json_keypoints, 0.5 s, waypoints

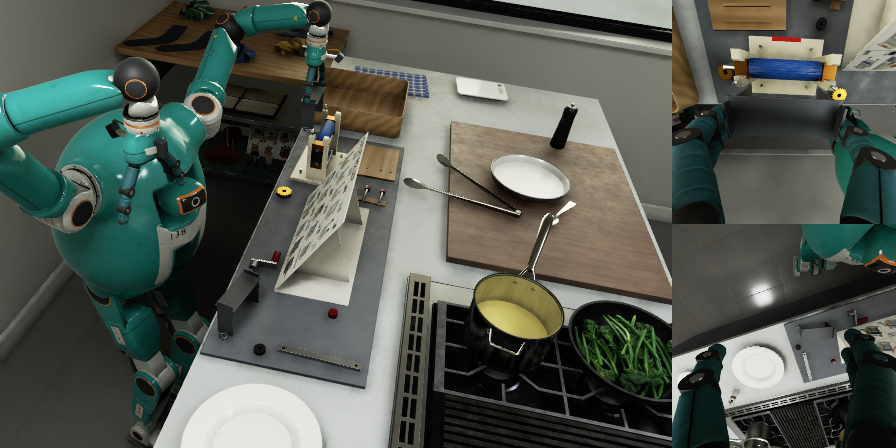R 277 -265 405, 0 0 -100, 0 100 0, 126, tips 0 -75 146, 12 74 147, -12 74 147. L 217 542 287, 0 0 -100, 22 -98 0, 118, tips 0 68 146, 12 -67 147, -12 -67 147. Base. Camera 909 -946 1078, -28 73 -62, 90 43 10
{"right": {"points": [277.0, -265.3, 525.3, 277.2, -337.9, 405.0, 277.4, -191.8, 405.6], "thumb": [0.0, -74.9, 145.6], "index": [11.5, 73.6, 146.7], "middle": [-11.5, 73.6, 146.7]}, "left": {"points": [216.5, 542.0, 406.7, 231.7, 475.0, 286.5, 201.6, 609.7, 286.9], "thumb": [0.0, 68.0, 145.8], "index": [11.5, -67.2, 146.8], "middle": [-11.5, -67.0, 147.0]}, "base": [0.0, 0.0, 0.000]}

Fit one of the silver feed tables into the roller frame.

{"right": {"points": [277.3, -265.5, 525.1, 277.5, -338.0, 404.8, 277.7, -191.9, 405.4]}, "left": {"points": [214.1, 541.5, 292.4, 226.4, 482.1, 171.9, 199.9, 602.5, 172.9], "thumb": [0.0, 47.1, 149.5], "index": [11.5, -50.3, 149.7], "middle": [-11.5, -50.5, 150.4]}, "base": [0.0, -0.1, 0.000]}
